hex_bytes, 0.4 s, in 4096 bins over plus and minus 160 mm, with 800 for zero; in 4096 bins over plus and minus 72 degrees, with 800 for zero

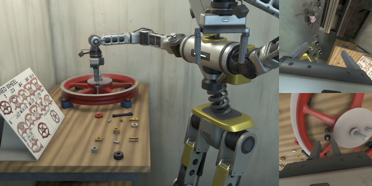R -245 465 1637, 0 100 0, 2 0 100, 32. L 218 183 820, 0 100 0, -100 0 -3, 110. Base. Camera 616, 0 32 95, 100 1 0

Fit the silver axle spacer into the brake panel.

78941D76C8008008009D7800800800800800800000800800800
